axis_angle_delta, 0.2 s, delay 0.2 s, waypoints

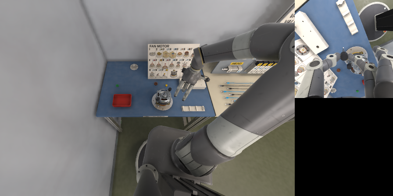R 500 2 200, 1 0 -100, -94 35 -1, 19, tips 0 -22 175, 30 95 176, 0 21 178, -30 95 176. Base. Camera 3 170 873, 46 10 -88, 21 -98 0

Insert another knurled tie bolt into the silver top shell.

position: -3.7 3.8 0.0; rotation: 0.01 0.05 1.00 10.5; gripper: 0.3; thumb: 0.0 1.0 -0.3; index: 0.0 0.0 0.0; middle: 0.0 -1.5 -0.5; ring: 0.0 0.1 0.0
base: 0.0 0.0 0.0
